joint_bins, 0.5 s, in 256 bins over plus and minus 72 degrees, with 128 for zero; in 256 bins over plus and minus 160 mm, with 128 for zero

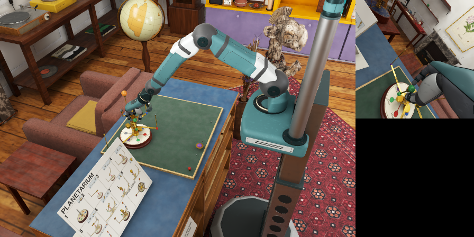R joints -8 51 94 -2 -7, 687 103 221, 2 -7 -100, 97 24 0, 14, tips 15 28 124, 15 68 126, 7 44 65. Torso joints 863. Base. Camera 12 1090 1241, 30 -69 -66, -93 -37 -4

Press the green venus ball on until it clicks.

128 125 128 132 128 12 128 132 128 128 122 128 127 127 133 128 128 128 128
